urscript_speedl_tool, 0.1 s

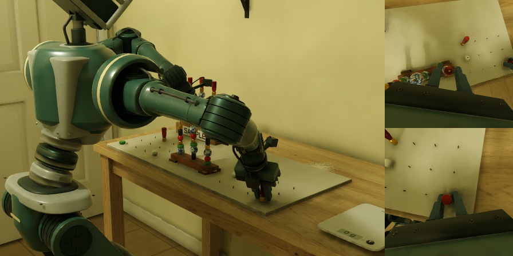R 193 560 1343, 25 86 43, 87 0 -50, 22. L 46 447 1585, 49 86 12, 23 0 -97, 30. Base. Camera 590, 0 26 96, 100 1 0

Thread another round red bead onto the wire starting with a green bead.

speedl(in_tool([0.000, 0.000, 0.000, 0.00, 0.00, 0.00]), a=5) # right
rq_move(255) # right
speedl(in_tool([0.000, 0.000, 0.000, 0.00, 0.00, 0.00]), a=5) # left
rq_move(172) # left
set_base([0.000, 0.000, 0.00])
